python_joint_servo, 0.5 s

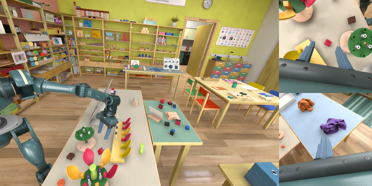R joints 22 72 29 122 -97 96 18, 410 -407 408, 76 12 -64, 15 -99 -1, 0. L joints 73 52 -59 58 -86 99 -89, 540 398 171, -2 -37 -93, -100 6 0, 56. Torso joints 340. Base. Camera 976 99 695, -51 74 -44, 79 60 9
right.servo_j([0.384, 1.255, 0.503, 2.128, -1.699, 1.668, 0.316])
right.gripper.move(0.000)
left.servo_j([1.270, 0.913, -1.031, 1.011, -1.501, 1.724, -1.546])
left.gripper.move(0.056)
torso.move(0.340)
base.move(0.000, 0.000, 0.000)

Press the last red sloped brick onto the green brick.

right.servo_j([0.384, 1.254, 0.504, 2.129, -1.700, 1.669, 0.316])
left.servo_j([1.107, 0.878, -1.075, 0.987, -1.513, 1.620, -1.836])
